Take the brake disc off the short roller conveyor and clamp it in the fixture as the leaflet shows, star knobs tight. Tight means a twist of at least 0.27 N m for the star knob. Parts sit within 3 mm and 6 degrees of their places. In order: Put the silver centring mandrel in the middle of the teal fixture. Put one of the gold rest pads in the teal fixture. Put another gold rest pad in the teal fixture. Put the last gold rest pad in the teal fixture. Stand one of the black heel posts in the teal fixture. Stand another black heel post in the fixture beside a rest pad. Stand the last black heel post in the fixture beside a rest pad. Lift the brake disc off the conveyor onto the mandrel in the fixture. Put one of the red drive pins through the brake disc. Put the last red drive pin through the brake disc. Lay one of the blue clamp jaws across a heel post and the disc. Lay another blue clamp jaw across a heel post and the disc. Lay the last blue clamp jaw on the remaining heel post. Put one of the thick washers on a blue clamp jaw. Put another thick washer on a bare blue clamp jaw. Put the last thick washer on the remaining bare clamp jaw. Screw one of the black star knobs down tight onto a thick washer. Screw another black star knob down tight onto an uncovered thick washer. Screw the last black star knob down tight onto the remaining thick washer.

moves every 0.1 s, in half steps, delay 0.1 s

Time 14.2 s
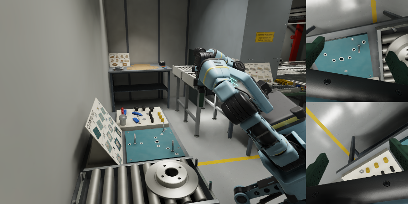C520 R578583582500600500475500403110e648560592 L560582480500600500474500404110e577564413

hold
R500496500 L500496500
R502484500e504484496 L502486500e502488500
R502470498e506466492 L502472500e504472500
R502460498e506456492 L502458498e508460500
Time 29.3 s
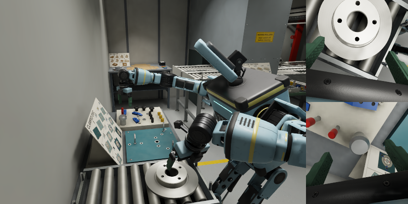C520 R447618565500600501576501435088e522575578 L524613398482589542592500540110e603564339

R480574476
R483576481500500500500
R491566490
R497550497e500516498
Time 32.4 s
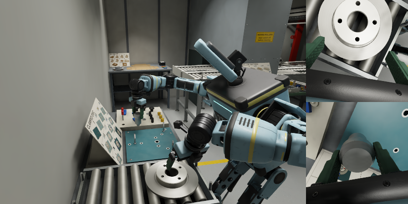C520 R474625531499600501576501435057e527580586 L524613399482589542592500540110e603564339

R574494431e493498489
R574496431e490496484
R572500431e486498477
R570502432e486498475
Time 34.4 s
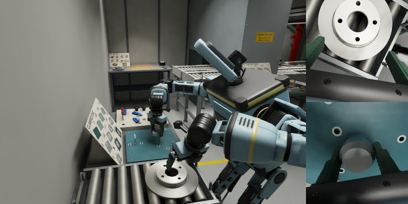C520 R502642504499600500576501435057e522586578 L524613398482589542592500540110e603564339

hold
hold
R500504502500500500512
hold
hold
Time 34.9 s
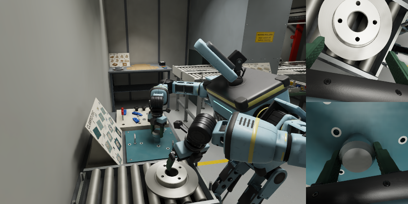C520 R502643504499600501576501435058e522587578 L524613398482589542592500540110e603564339

R500500500
R500496500
R500480500
R500458500500500500472
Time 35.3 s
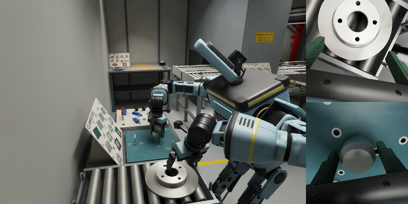C520 R502643504499600501576501435069e522587578 L524613398482589542592500540110e603564339

R500436502e500466500
R502426510e507458511
R509444547
R514472583
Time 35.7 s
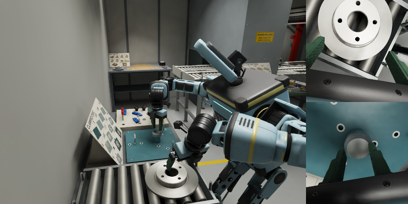C520 R503628506499600500576501435041e525580582 L524613398482589542592500540110e603564340

R516490601500500498500
R517494605
R518498603
R518498601
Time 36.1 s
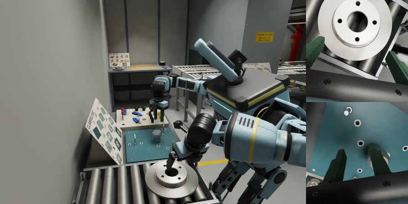C520 R506626526499600500576501435041e535581597 L524613399482589542592500540110e603564340

R516500601
R516502603
R516502603
R516504603
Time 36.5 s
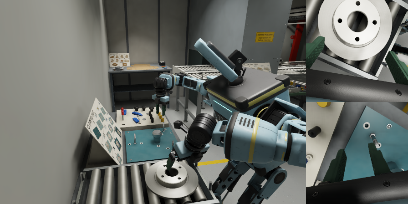C520 R510626548499600500576500435041e553583612 L524613398482589542592500540110e603564339

R515514597
R514526583
R510546549
R502560516
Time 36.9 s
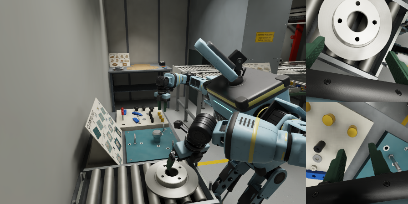C520 R514630570500600500576500435041e571584620 L524613398482589542592500540110e603564340

R500552500
R500534500
R500518500
hold
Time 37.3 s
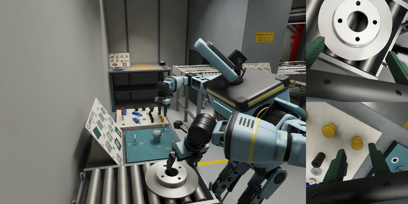C520 R514641572500600501576500435041e573585621 L524613398482589542592500540110e603564339

hold
hold
R500514500
R500528500
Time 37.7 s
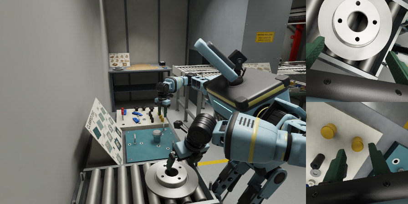C520 R514642572500600501576501435041e573585621 L524613398482589542592500540110e603564340

R500532500
R500530500
R502522500
R500514500
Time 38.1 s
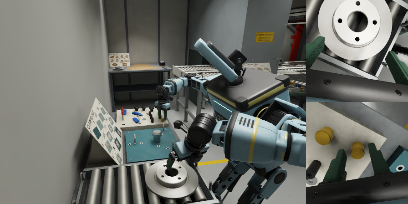C520 R514648572500600501576500435041e572586621 L524613398482589542592500540110e603564340

R500508500
R500506500
hold
hold
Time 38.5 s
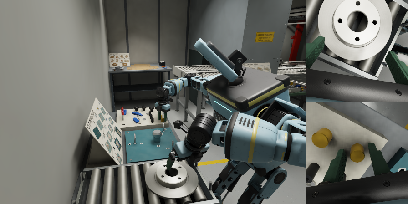C520 R514650572500600501576501435041e572586621 L524613398482589542592500540110e603564340

R500500500500500500470
hold
hold
hold
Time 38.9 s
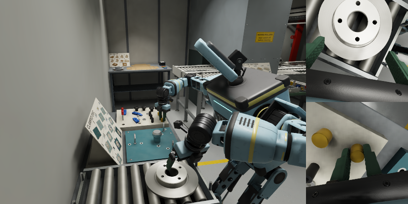C520 R514650572500600501576501435024e572586621 L524613398482589542592500540110e603564340

R500496500
R500482500
R499466496
R492454485
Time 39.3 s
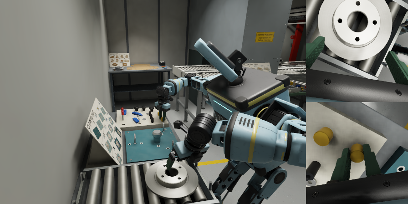C520 R514648572500600501576501435023e572586621 L524613398482589542592500540110e603564340

R484450467
R472460441
R461476423e418496466
R457488414e411494455
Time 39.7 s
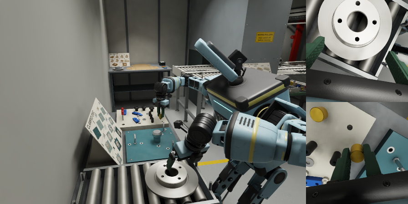C520 R508638560500600501576500435023e560585616 L524613398482589542592500540110e603564340

R456492410e414492451
R458498409
R456498412
R456500412
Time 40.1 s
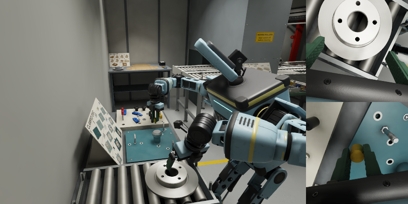C520 R499637542500600501576500435023e545584607 L524613398482589542592500540110e603564340

R456500412499500502500
R458502411e440494430
R458502411
R456502412
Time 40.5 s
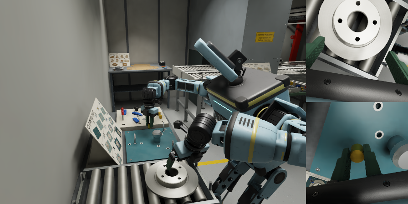C520 R490637522500600500576501435023e530584591 L524613398482589542592500540110e603564340

R459506413
R463512422
R468516434
R480522458
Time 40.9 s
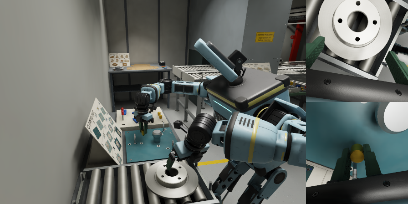C520 R481639504500600500576500435023e520585573 L524613398482589542592500540110e603564340

R489526478
R496522493
R500512498
R500506500
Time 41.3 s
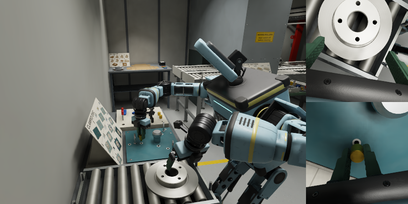C520 R479644499499600500576501435023e517588566 L524613398482589542592500540110e603564340

hold
R500500502
hold
hold
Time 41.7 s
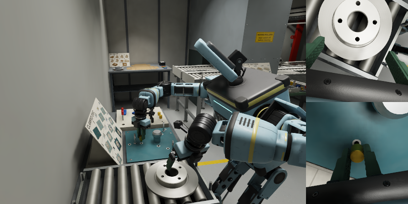C520 R479645500499600500576501435023e517588566 L524613398482589542592500540110e603564339

hold
R500512500e497498495
R498524500502500500500
R498528500
R500524500
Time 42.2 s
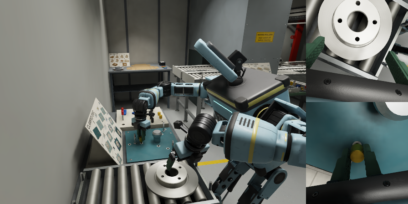C520 R478648500500600501576501435023e517589566 L524613398482589542592500540110e603564339

R500520500
R500510500
R500504500
hold
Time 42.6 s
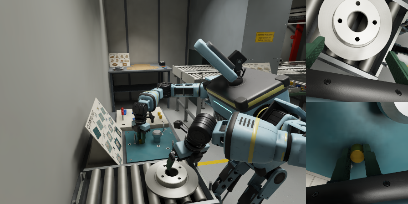C520 R478651500499600501576501435023e517590566 L524613398482589542592500540110e603564339

hold
R500504500500500500513
hold
hold
hold
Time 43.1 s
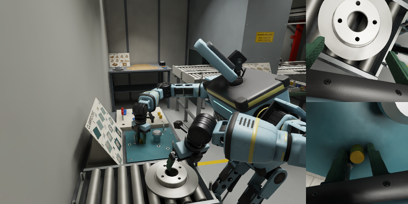C520 R478652500499600501576501435036e517591566 L524613398482589542592500540110e603564339

R500488500
R500472500
R500450500500500500504
R500434500
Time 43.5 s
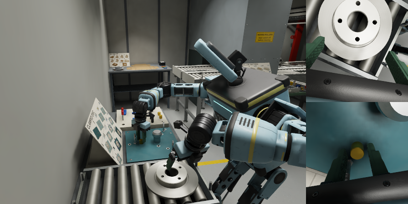C520 R478648500499600501576501435037e517590566 L524613398482589542592500540110e603564339

R509436520
R522460557e522476558
R530480583e533484578
R534490591
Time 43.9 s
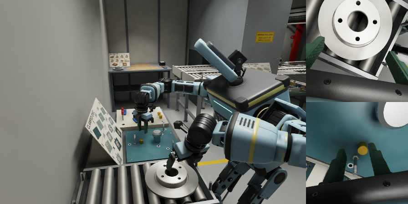C520 R482636510499600501576501435040e521583577 L524613398482589542592500540110e603564339

R534496591
R534498591
R534500591
R534500591
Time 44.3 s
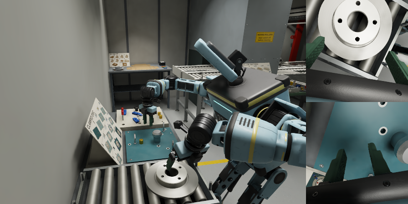C520 R489635528499600501576501435040e530584591 L524613398482589542592500540110e603564340

R534500593
R534500591
R534500591
R534500589
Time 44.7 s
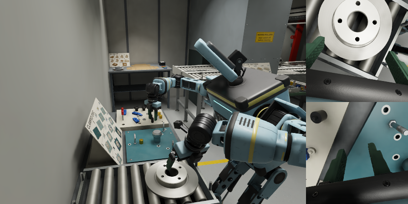C520 R497635549499600501576501435040e544585606 L524613398482589542592500540110e603564339

R534500591
R534502591
R534502589
R534504589
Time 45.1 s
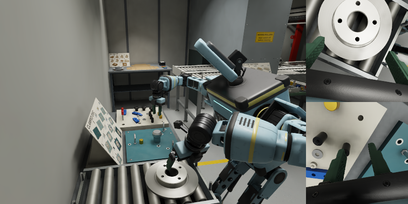C520 R505636569499600501576501435040e562585617 L524613398482589542592500540110e603564339

R529508579
R524512566
R515516546
R507522521
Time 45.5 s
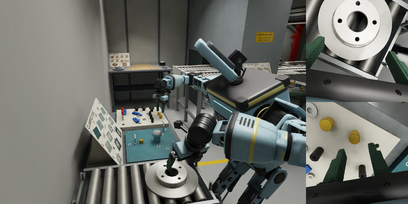C520 R511638586499600501576501435040e579584622 L524613398482589542592500540110e603564340

R503520503
R500510498
hold
R500500500
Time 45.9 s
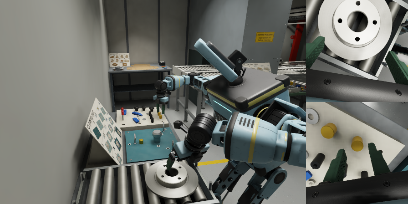C520 R511641586500600501576501435040e579584623 L524613398482589542592500540110e603564339

hold
R500508500
R500524500
R502532500498500499500
R502532500
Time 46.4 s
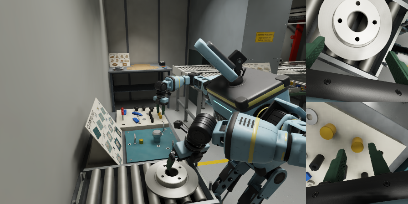C520 R511643586500600501576501435040e579584622 L524613398482589542592500540110e603564339

R500524500
R500518500
R500512500
R500508500
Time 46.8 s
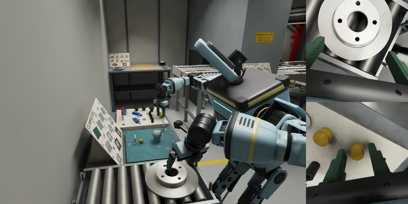C520 R512649586500600500576500435040e579585622 L524613398482589542592500540110e603564339

hold
hold
R500500502500500500470
hold
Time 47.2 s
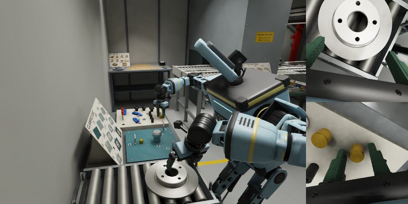C520 R511650586500600500576500435040e579585622 L524613398482589542592500540110e603564339

R500500500
hold
R500498500
R500482500e502504501
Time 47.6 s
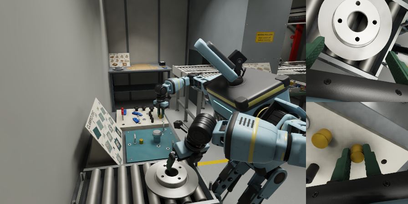C520 R512650587500600500576500435023e579585622 L524613398482589542592500540110e603564339

R500464498e502504501
R501444494500496500500e500500500
R501430485500492500500e496496499
R503430460500488500500
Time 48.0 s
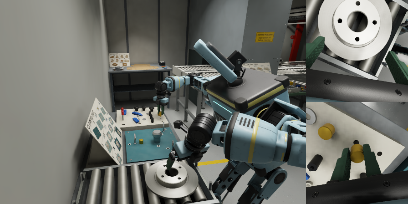C520 R512641586500600500577500437023e579585623 L524613398482589542592500540110e603565339

R503438436500484500500
R505454417500482500500
R504472406500482500500
R505484402500484500500e433492477
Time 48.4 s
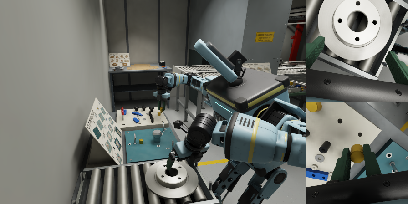C520 R513629570500600500584500446023e572584621 L524613398482589542592500540110e603565339

R507492402500484500500e429486472
R507498402500484500500
R507500402500482498500
R507498400498482499500
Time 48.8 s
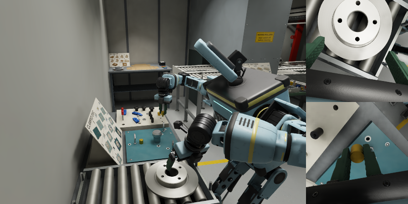C520 R514627548499600501591501458023e557582614 L524613398482589542592500540110e603564340

R507500402498484500500
R507500402500484500500e425488438
R505500400500482500500e428484431
R505500400498482500500
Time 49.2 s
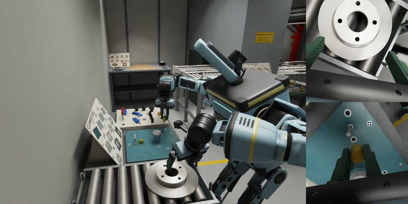C520 R515627526500600501595501470023e539581601 L524613399482589542592500540110e603564340

R507502402498484500500
R507506402500484500500
R507510402500482500500
R506522404498482500500e456504412
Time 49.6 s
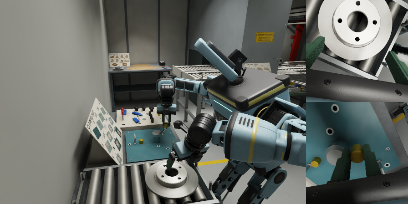C520 R517628504500600501599501483023e525580583 L524613398482589542592500540110e603564340

R506536412498484500500e465508416
R505548435500486500500
R502554456498488500500
R501548477498490500500
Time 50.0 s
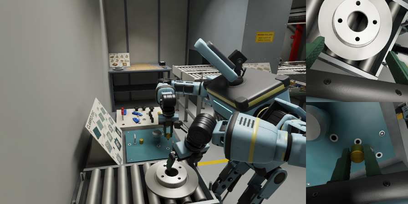C520 R518639486500600500600500496023e516584563 L524613398482589542592500540110e603564339

R501536494
R500524500500498500500
R500514500
hold
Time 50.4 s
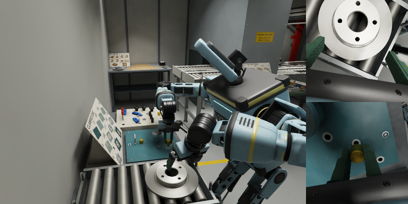C520 R518645485500600500600500499023e516588562 L524613398482589542592500540110e603564340

hold
R500500500
hold
R500502500
R499512502500498502500
R499524502
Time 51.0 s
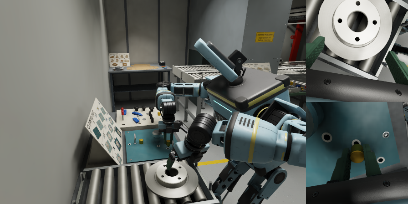C520 R518645485499600500600501499023e516588561 L524613398482589542592500540110e603564339

R499528502
R498524500
R500518500
R500512500
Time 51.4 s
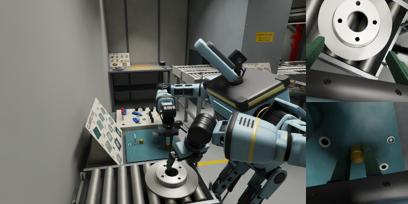C520 R517652485499600500600501499023e516591562 L524613398482589542592500540110e603564339

hold
hold
hold
R500504500500500500513
hold
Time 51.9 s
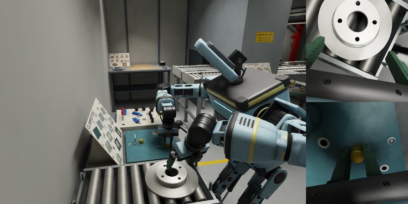C520 R517652485499600500600501499024e516592562 L524613398482589542592500540110e603564339

hold
hold
R500488500
R500470500
